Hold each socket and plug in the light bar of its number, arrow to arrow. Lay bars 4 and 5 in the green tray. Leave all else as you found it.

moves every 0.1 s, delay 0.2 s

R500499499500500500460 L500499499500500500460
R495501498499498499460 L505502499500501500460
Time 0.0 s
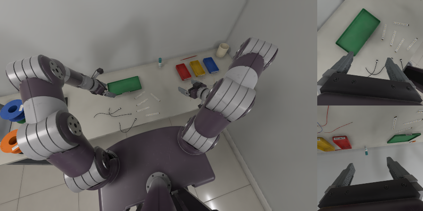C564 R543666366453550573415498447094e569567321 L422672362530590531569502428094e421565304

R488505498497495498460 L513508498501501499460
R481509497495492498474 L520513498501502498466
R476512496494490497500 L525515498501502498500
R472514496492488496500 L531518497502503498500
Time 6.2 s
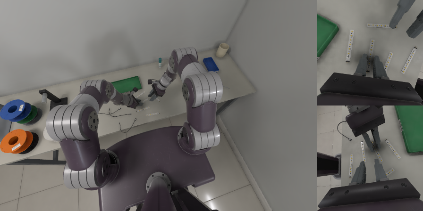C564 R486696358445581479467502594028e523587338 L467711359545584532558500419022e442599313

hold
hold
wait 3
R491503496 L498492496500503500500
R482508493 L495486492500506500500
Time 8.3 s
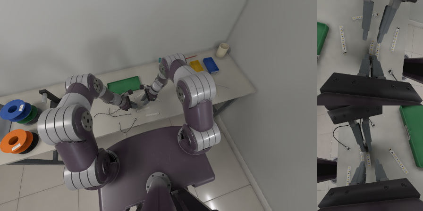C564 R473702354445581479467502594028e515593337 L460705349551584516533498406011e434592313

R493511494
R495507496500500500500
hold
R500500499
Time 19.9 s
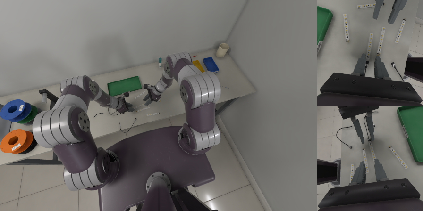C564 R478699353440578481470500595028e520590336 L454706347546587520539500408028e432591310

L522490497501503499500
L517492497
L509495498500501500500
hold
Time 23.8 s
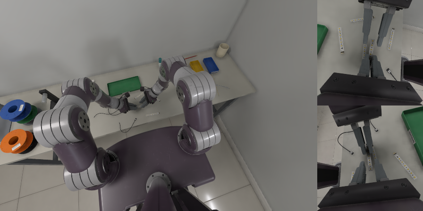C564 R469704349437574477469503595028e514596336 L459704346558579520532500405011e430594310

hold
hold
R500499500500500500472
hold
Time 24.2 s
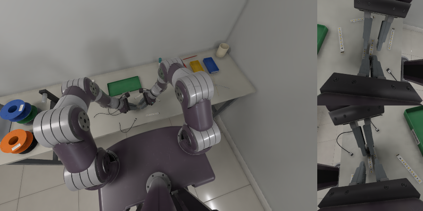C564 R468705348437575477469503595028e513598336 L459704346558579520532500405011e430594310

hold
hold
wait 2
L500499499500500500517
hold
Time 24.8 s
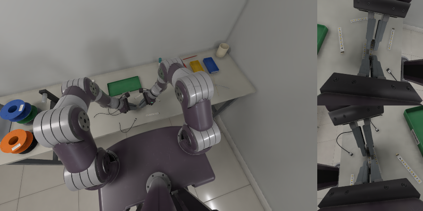C564 R468705348438575477469503595011e513598336 L459704346558579519532500405011e430594310

hold
hold
R499499502500499500500 L497496499
R495499508500496501500 L489489497500499500500
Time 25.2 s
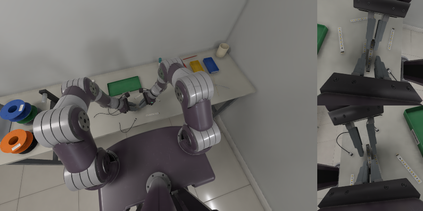C564 R468705348438575477469503595011e513598336 L459704346558579519532500405028e430594310

R491499514500493503500 L479487497499495501500
R488498518499491504500 L470490499498491503500
R487498521499490504500 L464494501498488504500
R486498523500489504500 L461498503498487505500
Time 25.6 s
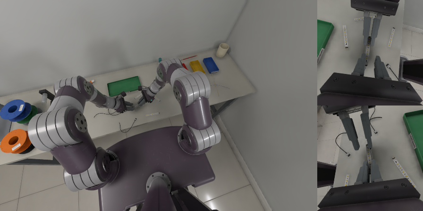C564 R465705353437573472461503592011e513600338 L453700346557580522536499407028e427590309

R487498522500489504500 L462500504497487505500
R489498520500491504500 L467500503497488505500
R491498516500493504500 L473500501498490504500
R493498512501494503500 L479499501499492503500
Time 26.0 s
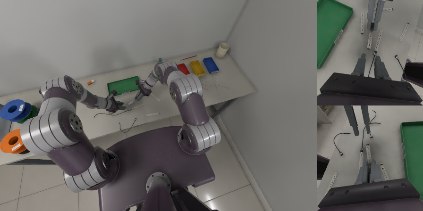C564 R460705363439569460447502585011e511610343 L437700348547584528553499415028e421587306

R495499508501496502500 L486499501499494502500
hold
hold
R501499499500500500500 L501499499500500501500
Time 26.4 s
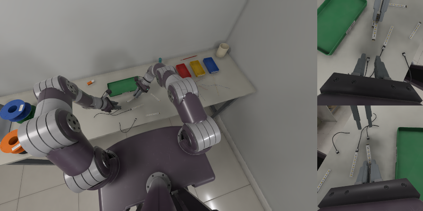C564 R457705368440567456440499580011e510619345 L429700348540586532562500421028e417586305

hold
hold
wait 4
L502507501500501500494
L503516502
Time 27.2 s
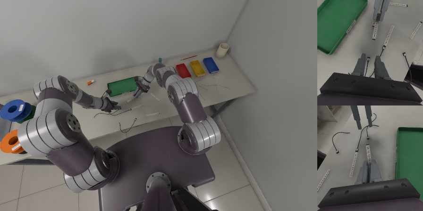C564 R457705368440567456440500580011e509619346 L429700348540586531562500421028e418586305

L503520502
L503518502
R501498499 L503515501
L502511500
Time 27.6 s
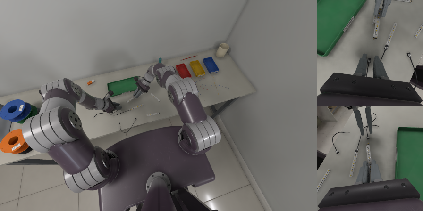C564 R457705368440567456440500580011e509619345 L430707349540586531561500421022e417592306

L501507499
L500503499
hold
hold
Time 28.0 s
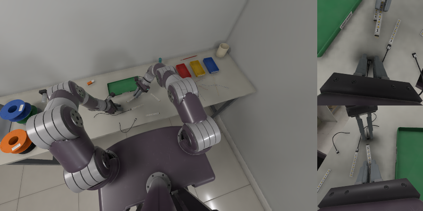C564 R457704368440567456440500580011e509618346 L430711350540586531561500421022e417597308

L500500499500500500478
hold
hold
hold
hold
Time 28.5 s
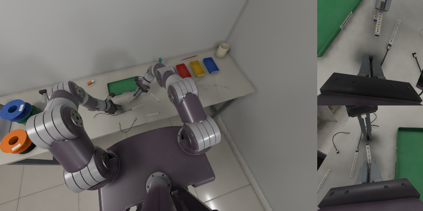C564 R457704368440567456440500580011e509619346 L430711350540586531561500421011e417597308

hold
R494502496 L501494499
R488505493 L501487499
R485505490 L501484499500501500500
R485504488500500500500 L501487498500502500500
R488502488 L501492498
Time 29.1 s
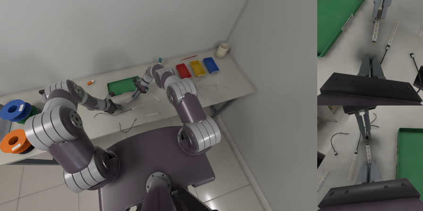C564 R454706366440567455440500580011e508620345 L430708350540586531561500421011e418595307

R491501489
R496499493
hold
hold
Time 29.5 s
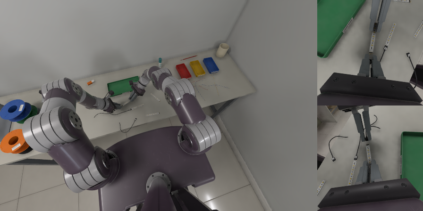C564 R449707362441567455440500580011e504620343 L430705350541586530560500420011e418591307

R501499499
R500499499
R498500498
R496501497500500501500
R497501497
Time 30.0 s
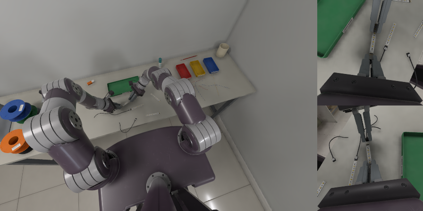C564 R449707362440567455440500580011e504619343 L430705350541586530560500420011e418591307

R498499497
R498499497
R498499497
hold
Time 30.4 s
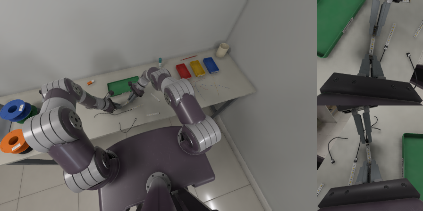C564 R447708361440566456440499580011e503620342 L430705350541586530560500420011e418591307

R499499498
R498499497
hold
hold
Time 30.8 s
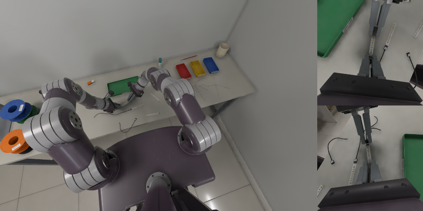C564 R446708360440567456440499580011e503620342 L430705349540586530560500420011e418591307

hold
R499499497
R498499496
R497499496
R497499496
R497499496
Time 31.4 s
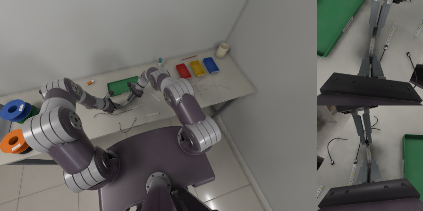C564 R446708360440567456440499580011e502620342 L430705349540587530560500420011e418591307

R496499495
R496499495499500501500
R496499495
R496499495
